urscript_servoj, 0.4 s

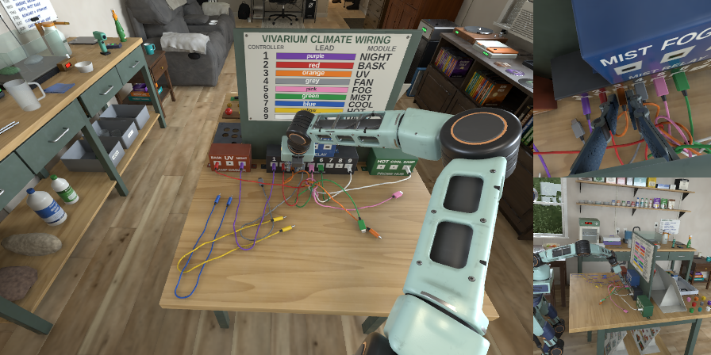R joints 35 67 68 96 -95 52 66, 685 73 61, 47 1 -88, 0 -100 -1, 18. Torso joints 379. Base. Camera 2 138 669, 72 3 -70, 4 -100 0
servoj([0.6125, 1.1777, 1.1867, 1.6705, -1.6660, 0.9087, 1.1493])
rq_move(222)
set_torso([0.379])
set_base([0.000, 0.000, 0.0000])

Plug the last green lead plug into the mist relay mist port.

servoj([0.6291, 1.1461, 1.2037, 1.7007, -1.6448, 0.9166, 1.1548])
rq_move(206)
